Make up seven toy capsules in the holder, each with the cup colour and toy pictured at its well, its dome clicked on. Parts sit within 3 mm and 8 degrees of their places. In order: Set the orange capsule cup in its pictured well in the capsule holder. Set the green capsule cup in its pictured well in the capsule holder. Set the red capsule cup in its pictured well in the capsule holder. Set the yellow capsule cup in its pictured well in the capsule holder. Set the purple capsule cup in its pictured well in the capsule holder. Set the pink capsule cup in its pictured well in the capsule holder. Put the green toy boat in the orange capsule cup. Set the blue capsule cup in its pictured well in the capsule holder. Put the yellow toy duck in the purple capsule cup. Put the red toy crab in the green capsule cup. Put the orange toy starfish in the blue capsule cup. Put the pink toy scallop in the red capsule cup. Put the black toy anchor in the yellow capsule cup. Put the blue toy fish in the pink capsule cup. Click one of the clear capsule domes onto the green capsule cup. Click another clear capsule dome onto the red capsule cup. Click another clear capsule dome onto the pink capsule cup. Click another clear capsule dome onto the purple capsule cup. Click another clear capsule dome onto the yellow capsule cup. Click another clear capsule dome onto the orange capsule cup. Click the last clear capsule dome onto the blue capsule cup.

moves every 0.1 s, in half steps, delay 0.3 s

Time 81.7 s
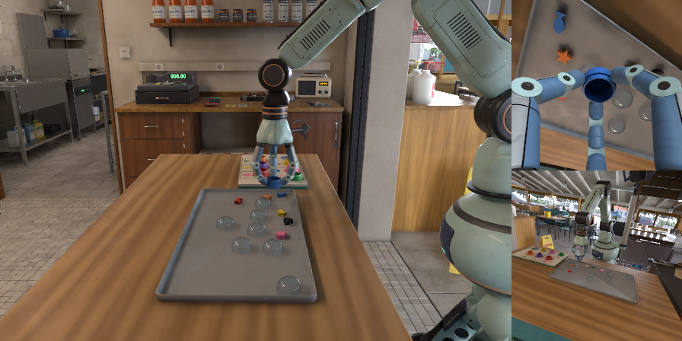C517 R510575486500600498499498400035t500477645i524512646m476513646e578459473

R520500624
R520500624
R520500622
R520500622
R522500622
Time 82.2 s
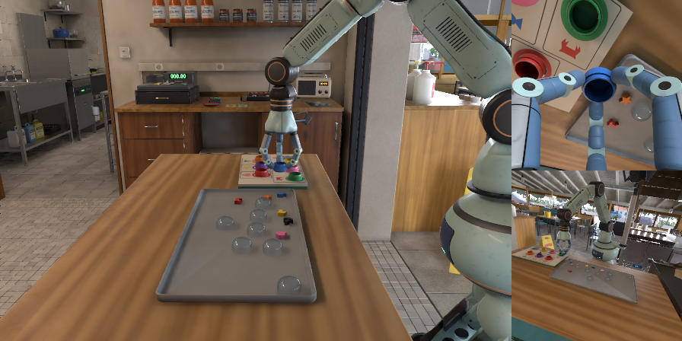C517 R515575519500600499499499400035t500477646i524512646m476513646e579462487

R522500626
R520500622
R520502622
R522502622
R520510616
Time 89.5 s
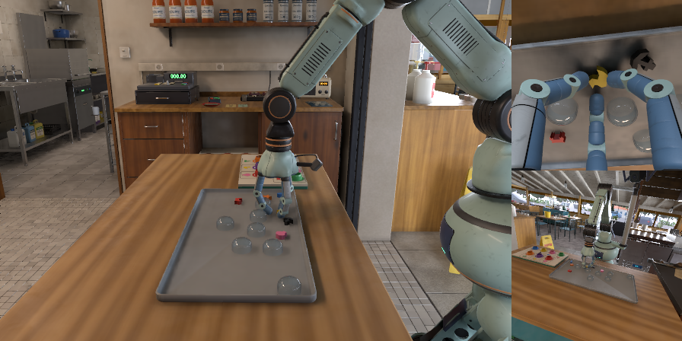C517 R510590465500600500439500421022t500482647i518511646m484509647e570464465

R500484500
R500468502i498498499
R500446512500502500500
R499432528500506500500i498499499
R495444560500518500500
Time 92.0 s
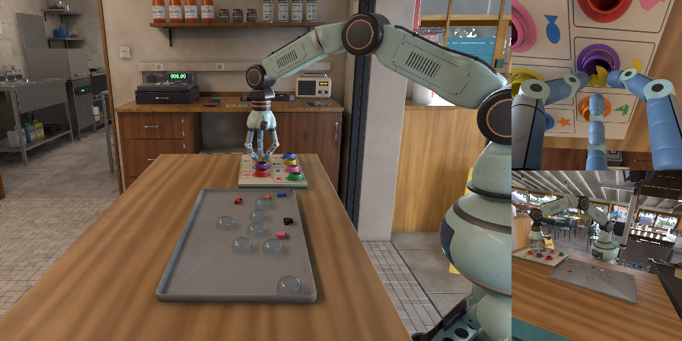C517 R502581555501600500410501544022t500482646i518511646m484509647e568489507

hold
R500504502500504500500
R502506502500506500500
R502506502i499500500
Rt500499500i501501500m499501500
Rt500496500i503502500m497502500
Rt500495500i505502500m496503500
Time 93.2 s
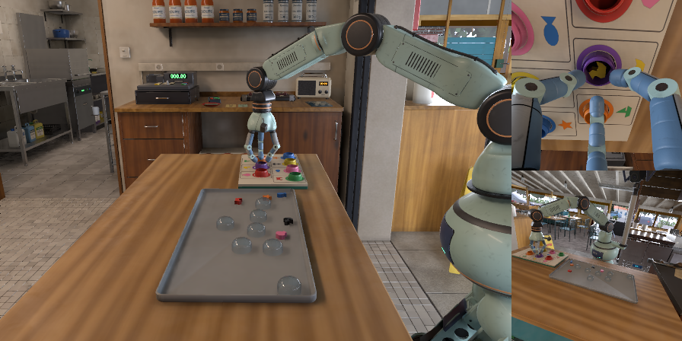C517 R502582556500600500411500546032t500476646i522513646m480512647e568489507

R500498482t500501500i499499500m501499500
R501498466
R501498460
R501500464
R502508478
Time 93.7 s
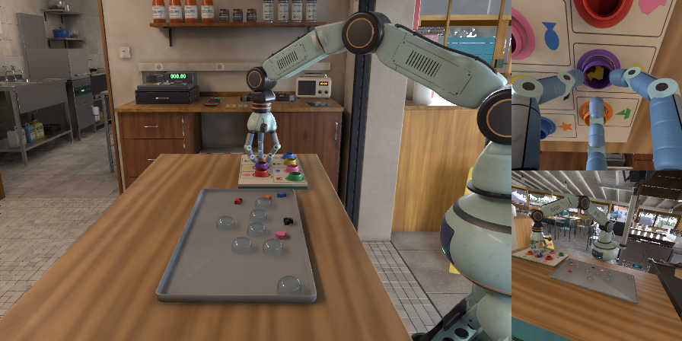C517 R502582553500600500411500546032t500476646i521512646m479512647e568488506

R500514492
R500512498
hold
hold
hold
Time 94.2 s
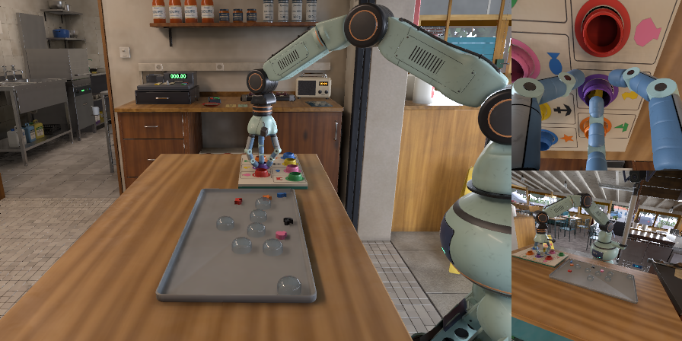C517 R502584547500600500411500546030t500476646i520512646m480511647e568484503

R500504502
R500508502
R500508500
R500506500
R500500500m499501500
hold
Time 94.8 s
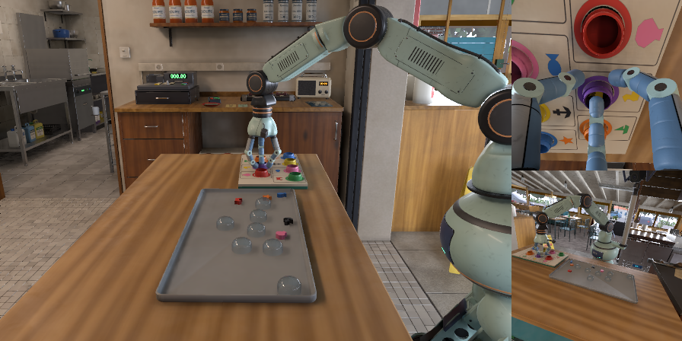C517 R502585547500600500411500546030t500477646i520512646m480511646e568485503

hold
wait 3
R496500500
R494500502500500502500
hold
hold
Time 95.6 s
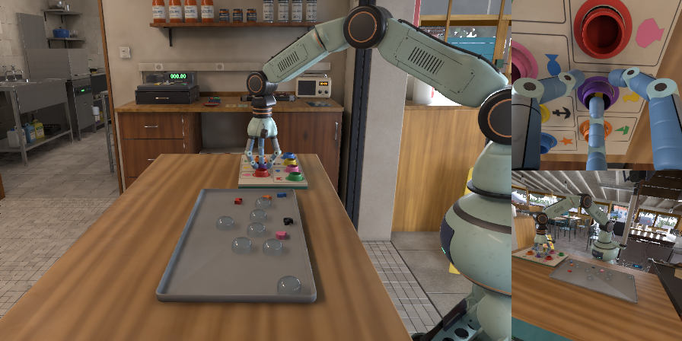C517 R502585547500600500411500546031t500476646i520512646m480512646e567485503

R500488500
R500476502t500497500i503502500m497501500
R500478512
R500490520
R498498516
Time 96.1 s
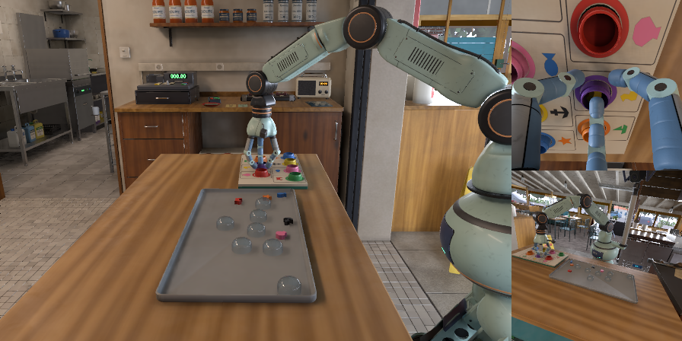C517 R501584547500600500411500546031t500476646i520512646m480512646e568485503

hold
hold
hold
R502500494t500501500i499499500m501500500
R502500486
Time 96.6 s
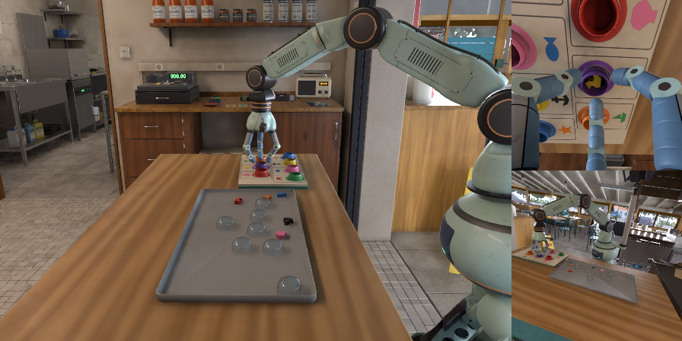C517 R501581550500600500411500546037t500474646i523513646m477513646e568485504

R504500484
R504502484t500501500m501500500
R502510490i499500500
R500518498
R500516500
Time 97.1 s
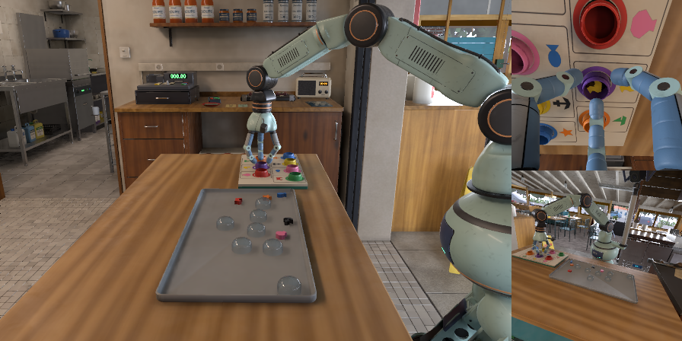C517 R502581548500600500411500546035t500474646i522513646m478513646e568483503

Rt500501500i499499500
R500500500
Rm501499500
Rt500501500m502499500
Ri499500500m501499500
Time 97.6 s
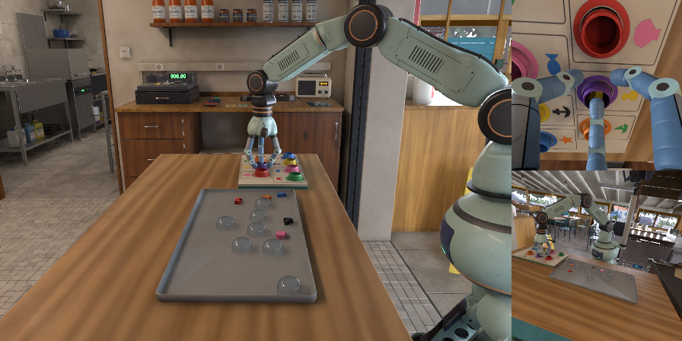C517 R502584547500600500411500546033t500476646i521512646m478513646e568484503

R500502500
R500506500m501500500
R500508500
R500506500
R500504500
R500500500
Rm499500501
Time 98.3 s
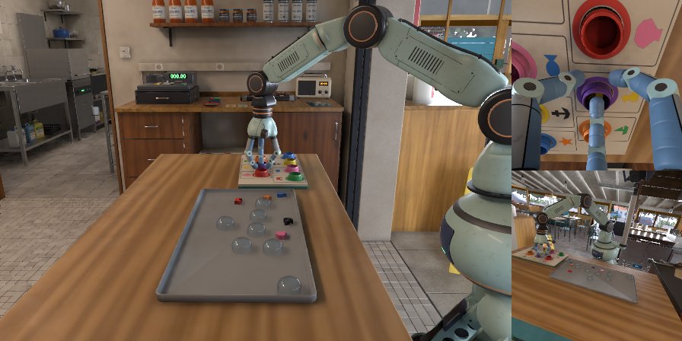C517 R502585547499600500411499546030t500477646i520512646m480512646e568485503

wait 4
R498502500500502498500
R496502502
hold
R498500500
R500488500
R500476502t500497500i503501500m496503500
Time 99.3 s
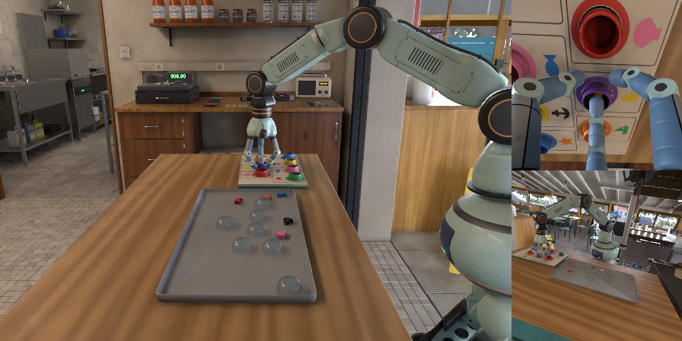C517 R501585547500600500412500547030t500477646i520512646m480511646e567486503

R500480512m497502500
R498490520
R500498516498500500500
hold
R500500500
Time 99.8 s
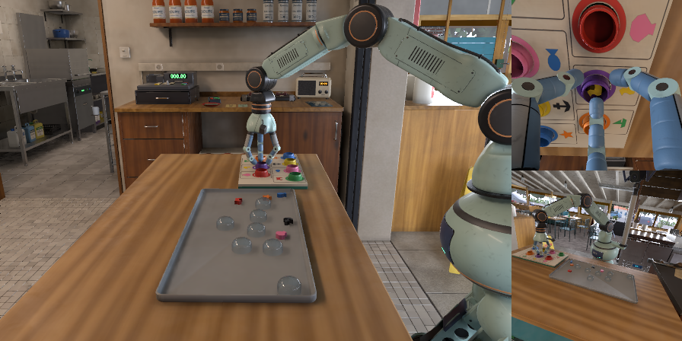C517 R501582548500600500412500547035t500475646i522512646m478513647e568485503

hold
R498498500t500504500i496498500m504498500
R498486494t500501500i499500500m502499500
R496472482t500503500i497499500m503498500
R489468448500502500500t500501500
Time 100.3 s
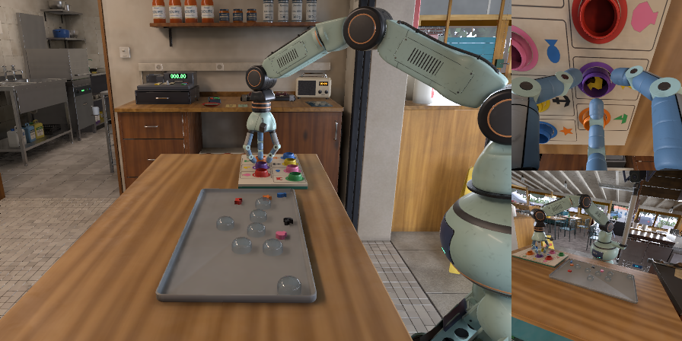C517 R501581550500600499412501547037t500474646i523513646m477513647e568486504

R480474414t500502500
R474484394500502500500i499499500m502499500
R470494387500504500500t500499500i501500500m501500500
R470500383t500500501i500499500
R470500385498504500500t500500501
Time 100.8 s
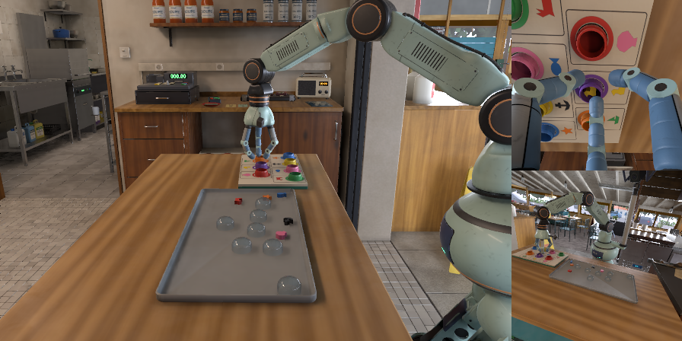C517 R498575537500600500412500548030t500477646i520512646m480511647e568478495

R472502385498504500500t500501500i499500500
R472504387500504500500
R472512393500504500500
R476524402
R483532434498502500500
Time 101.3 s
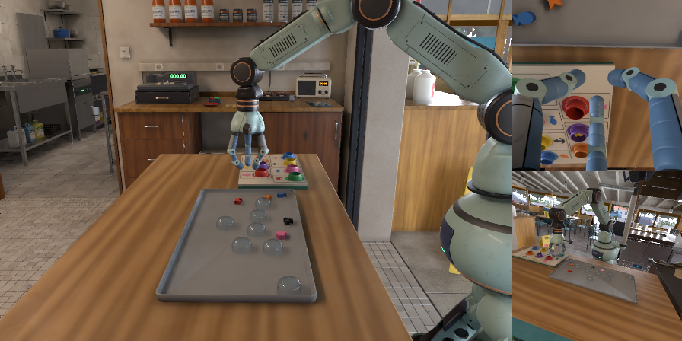C517 R490575505500600500414500551029t500478647i520511646m481511647e565474480

R491530470
R498522492
R500510498
R500504500500500500500
hold
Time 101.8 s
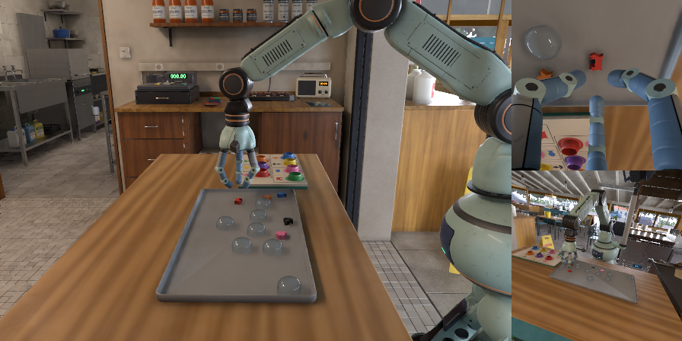C517 R486581487500600500415500553028t500478647i519511646m481511647e561477474

hold
R500520502
R500538502
R500540500t500501500i499499500m502499500
R500528500t500502500i498499500
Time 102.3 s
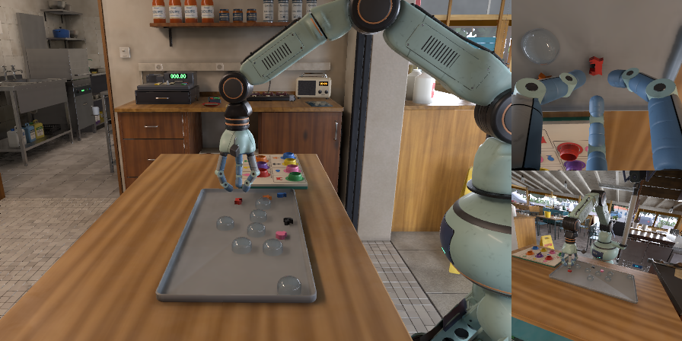C517 R486583487500600500415500553028t500478647i519511646m481511647e560478474

R502516500t500501500i499499500
Rt500501500i499499500
Rt500501500m502499500
Rt500505500i496498500m504497500
Rm504497500
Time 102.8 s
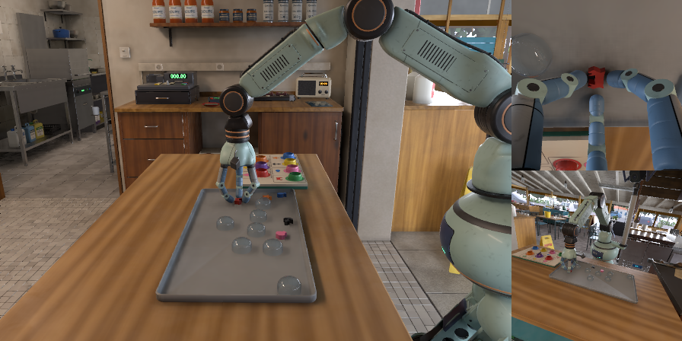C517 R486590487500600500415500553025t500479647i518511646m483510647e558481475

Rt500505500i496498500m504497500
Rt500504500i496498500
Rt500501499i499499499m502499499
Ri500499499
Rt500500499
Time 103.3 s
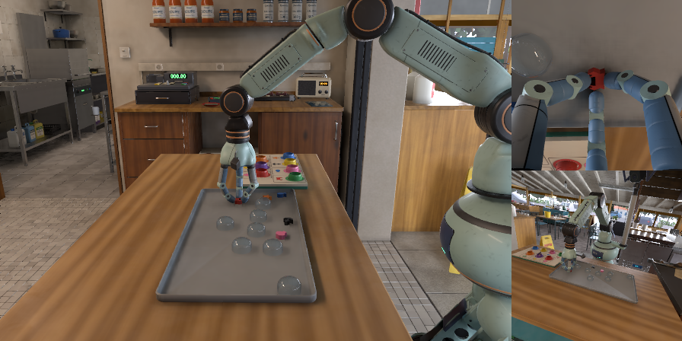C517 R486590487500600500415500553016t500484647i515509647m487507647e558481475

hold
hold
R500484500
R500464502
R510442510
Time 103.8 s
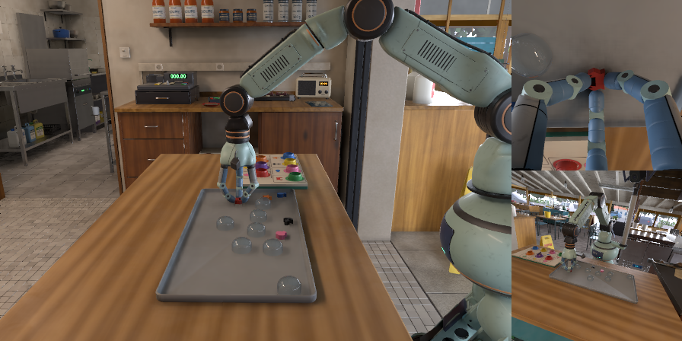C517 R486590487500600500415500553015t500484646i515509646m489506646e558481475

R524430522
R551444545
R573466569
R584486580
R588496582500498498500
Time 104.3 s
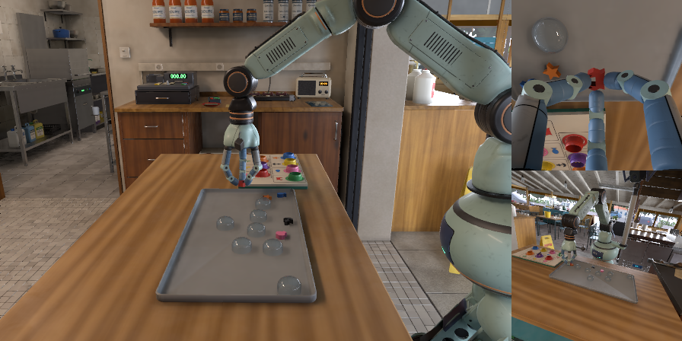C517 R491577492500600500415500553015t500484646i515509646m489506646e566471476

R588500582
R586500582
R584508578502500500500
R575520569
R549526545
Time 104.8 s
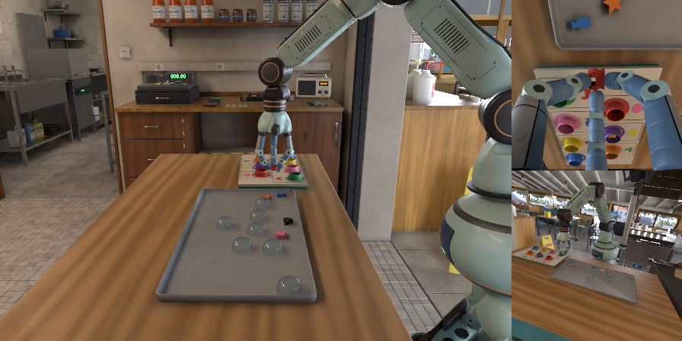C517 R515575515500600499415500552015t500484646i515509646m489506646e579461485

R524528524
R508520508
R502512502
hold
hold
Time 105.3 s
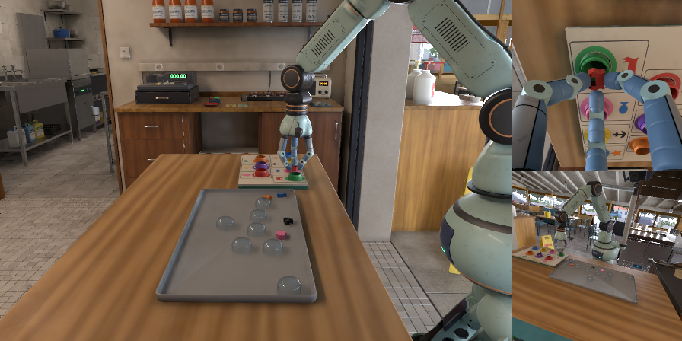C517 R526581526500600500415500552015t500484646i515509646m489506646e582461490

R500498500500498500500
hold
R500500500
hold
R500504500500502500500
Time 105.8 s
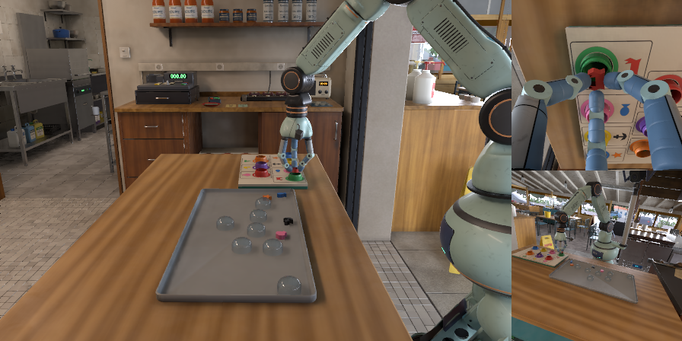C517 R526581526500600500414500551015t500484646i515509646m489506646e582461490

R502508502m499501500
R502506502500502500500t500499500i501500500m498501500
R500502500t500496500i502501500m495503500
Rt500495501i503502501m494504501
hold
Rt500498500i502501500
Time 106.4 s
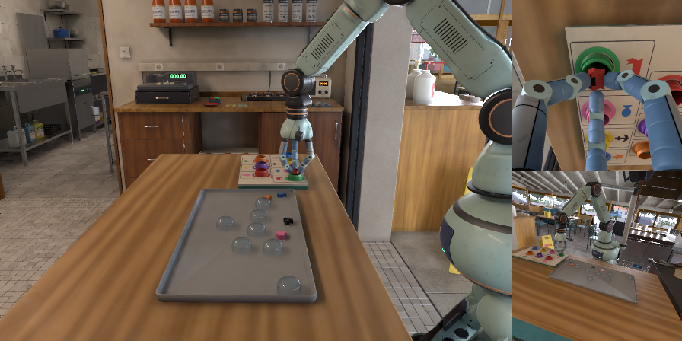C517 R527582526500600500415500553016t500484646i515509646m487507646e582462490

hold
hold
Rm499500500
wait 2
R498486496
R492470486500504500500t500495500i504502500m496502500
R471464457500518500500
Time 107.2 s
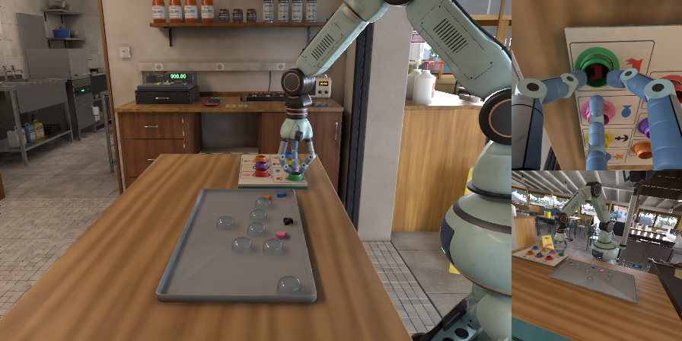C517 R526582526500600500415500553026t500479646i518511646m482511647e582462490

R453470427500530500500
R440482407500538500500
R436496401498544500500m499501500
R440512405498546500500
R444524415498544500500
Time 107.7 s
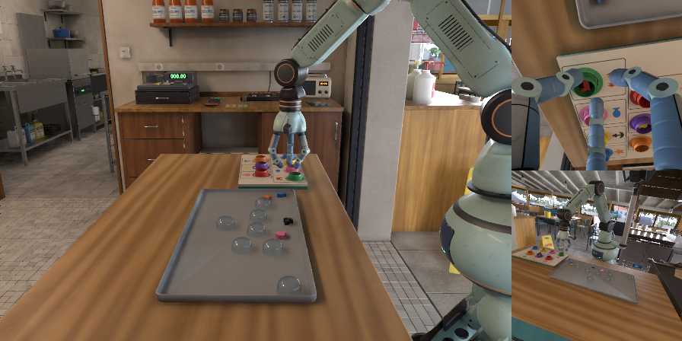C517 R519575514500600501424500566034t500474646i522512646m478512647e582459485

R463532443498536500500
R481532472500528502500
R496522492500516502500
R500512498
hold
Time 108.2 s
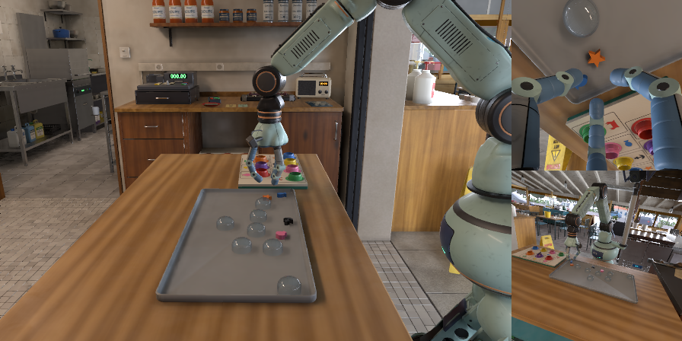C517 R506581493501600501456500590035t500474646i522513646m477513647e572464476

hold
hold
R500518502
R500536502m501500500
R500538500t500501500i499500500m502499500
R502528500t500502500i498499500
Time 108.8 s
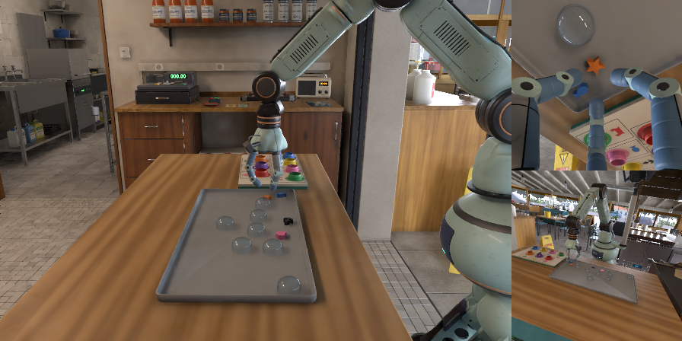C517 R505583493500600500458500591035t500474646i522513646m477513647e571466477

R502514500t500501500i499500500
R500506500
Rt500501500i499500500m502499500
Rt500504500i497498500m504497500
Rm504497500
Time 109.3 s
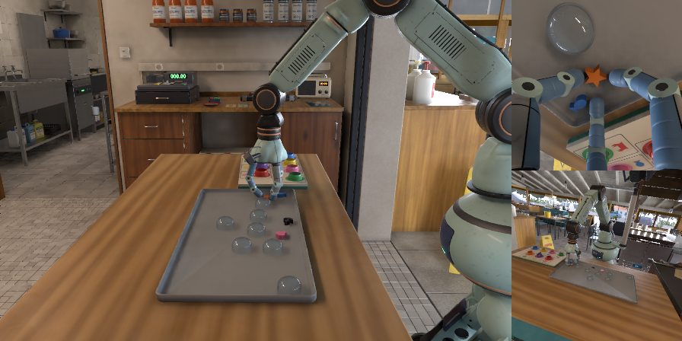C517 R506590493500600500458500591032t500476646i521512646m479512647e569469478

Rt500504500i496498500m504497500
Rt500504500i496498500m503498500
Rt500501500i499499500m502499499
hold
hold
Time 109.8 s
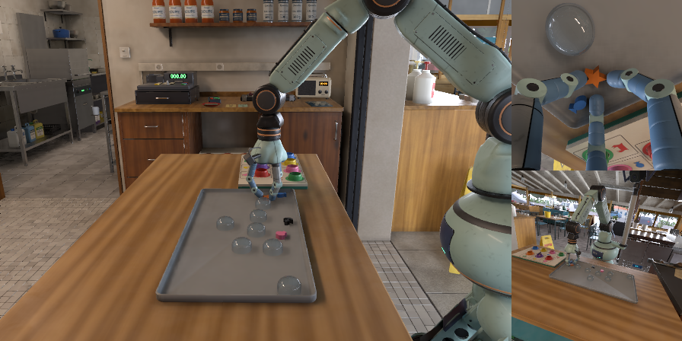C517 R506590493500600500458500591024t500480646i518511646m483509647e569469478

Rt500501499i499499499m501500500
hold
hold
R500484500t500501500
R500466502
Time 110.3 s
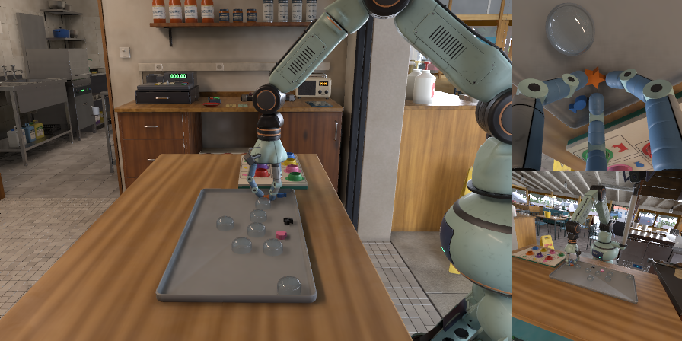C517 R506590493500600500458500591022t500480646i517510646m485508646e569469478

R502442514
R509430532
R517444566
R522466596
R524486614
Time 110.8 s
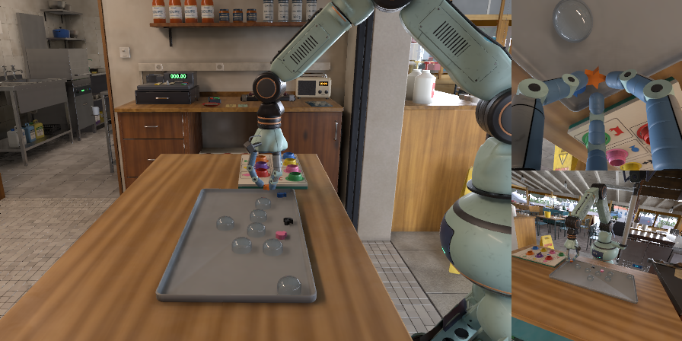C517 R506579496500600500458500591021t500480646i517510646m486508646e574463478

R528498615
R528500615i499498500
R528498615
R528500613502498500500
R528500613
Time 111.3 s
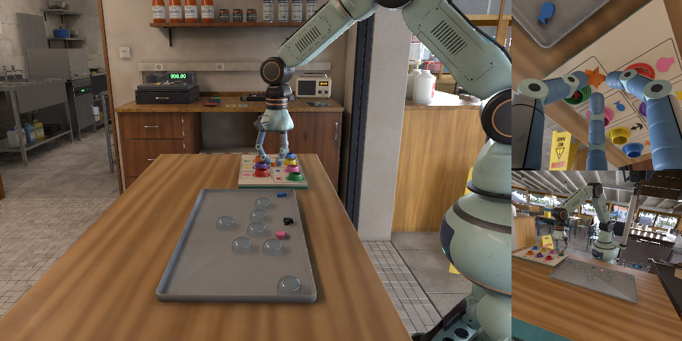C517 R513574525500600500458500591021t500480646i517510646m486508646e578465490

R526500616
R526500616
R528500615
R528502615
R526510610
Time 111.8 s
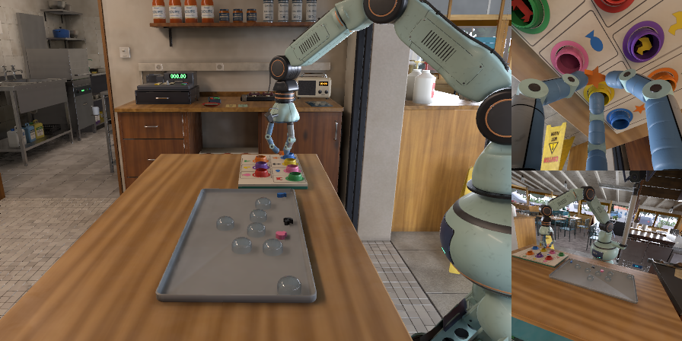C517 R520574553500600500457500590021t500480646i517510647m486508646e579471502

R524520596
R515526566502498500500
R507528532
R502520510
R500510502
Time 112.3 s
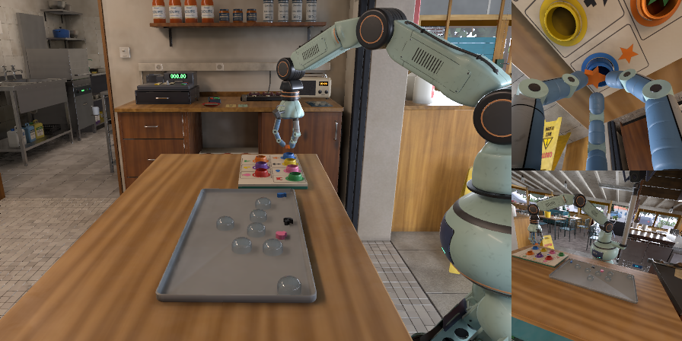C517 R527577582500600499457501590021t500480646i517510647m486508646e580485518

R500504500
hold
Ri499499499
hold
hold
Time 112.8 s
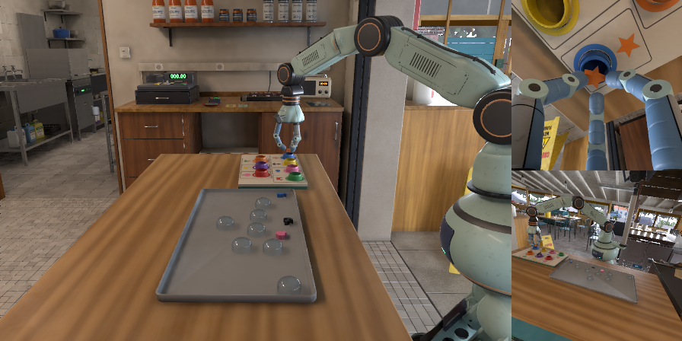C517 R527581584500600500457500590021t500480646i517510647m486508646e580489521

R500506502
R500510502
R500508500i500499500
R500502500t500499500i501501500m499501500
Rt500496500i503502500m497502500
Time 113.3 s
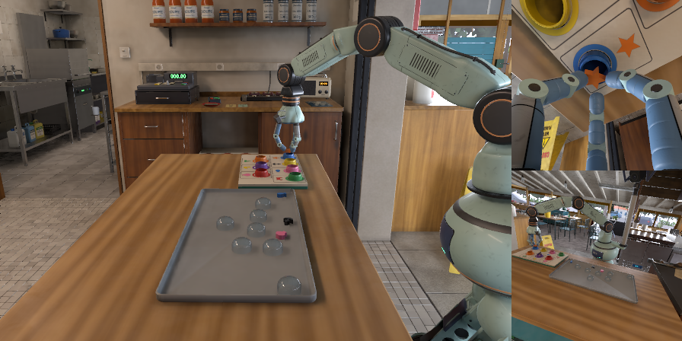C517 R527582585500600500457500590021t500480646i517510646m486508646e580490521

Rt500495500i504502500m495503500
Rm494503500
hold
hold
Rm498501501
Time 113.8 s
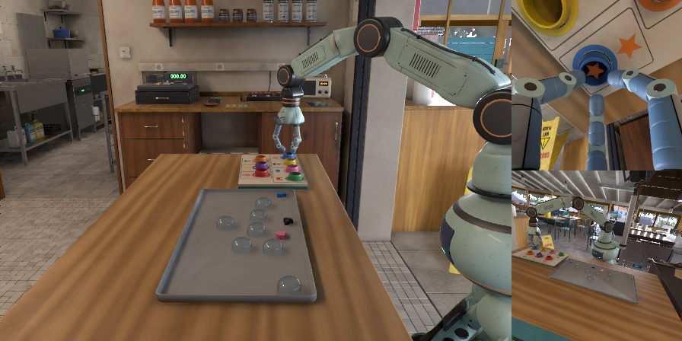C517 R527582585500600500457500590030t500476646i520512646m482511646e580490521

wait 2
R500484494t500499500i501500500
R498468482
R495464448
R490468412500496500500
R486480388500494500500
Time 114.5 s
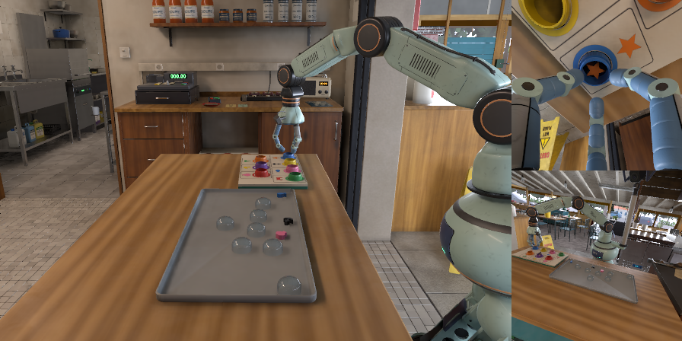C517 R527580584500600501457500590034t500475646i521512646m478513647e580487520

R486494380498492500500
R486500378498490498500
R486500376498490498500
R486500376498490500500
R486500378498490500500
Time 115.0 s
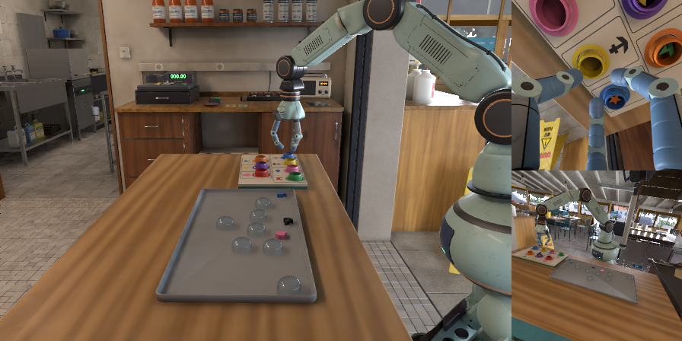C517 R524575561500600501453499588035t500474646i522512646m478513647e581472506

R486500376498490500500
R486500376498490500500
R486500378498490500500
R486500378498490500500
R486500378498488500500
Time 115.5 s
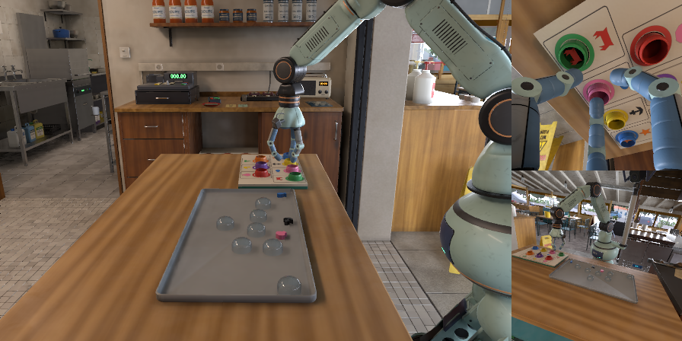C517 R520575524500600501444499583035t500474646i522512646m478513647e582460487

R486500376498488498500
R486500378498490498500
R486502378498490500500
R484500378498490500500
R484500378498490500500
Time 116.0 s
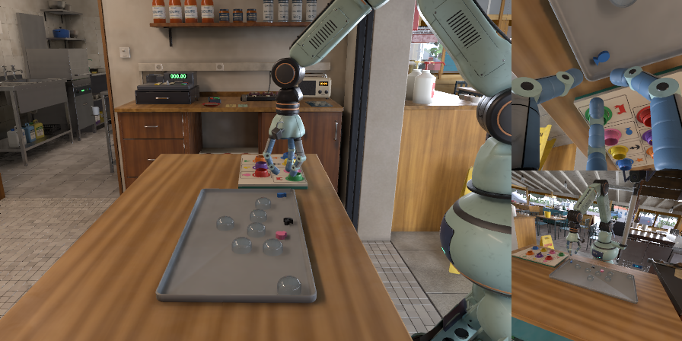C517 R517574494500600501436500577035t500474646i522512646m478513647e582456475

R486502378498490500500
R486502380498490500500
R486512384498490500500
R488524396498492500500
R491530430
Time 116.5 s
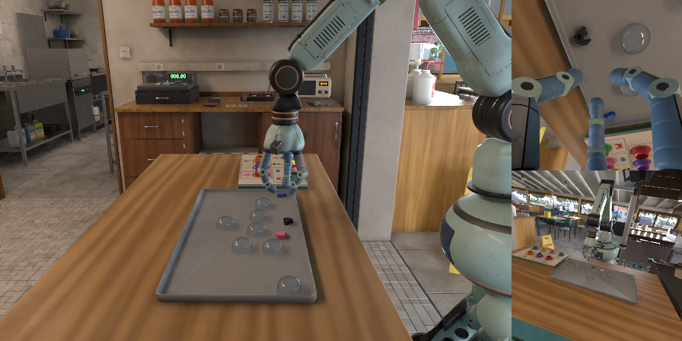C517 R513575457500600501429500570035t500474646i522512646m478513647e579456460

R495532466498498502500
R498524490
R500510498
R500504500
hold
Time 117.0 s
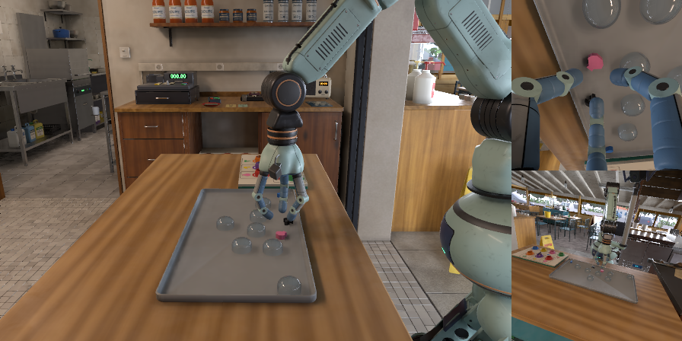C517 R511581438500600501425500567035t500474646i522512646m478513647e574461453

hold
hold
R502518502
R502536502m501499500
R500538502500498500500t500501500i499499500m502499499
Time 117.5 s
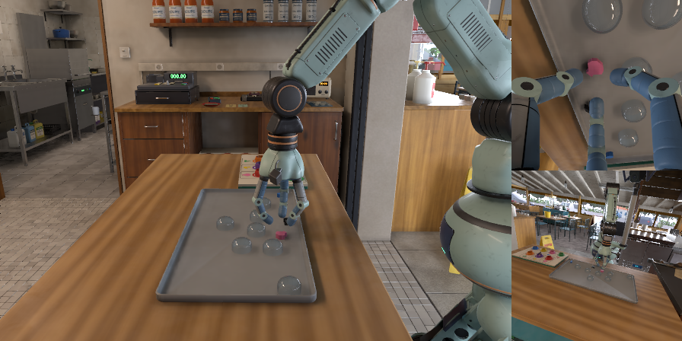C517 R511582438500600500425500567035t500474646i522512646m478513647e574461453

R500528500t500503500i498499500m502499500
R500516500500500500500t500501500m502499500
Ri499500500m501500500
Rt500501500
Rt500505500i496498500m504497500
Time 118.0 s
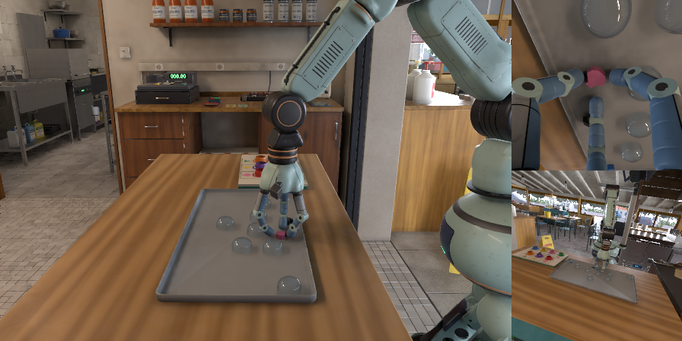C517 R511590438500600500425500566031t500476646i521512646m480512647e570464452

Rm504497500
Rt500505500i496498500m504497500
Rt500501500i499500500m501500500
Ri499499499m501500499
Rt500501499i498498499m502499499
hold
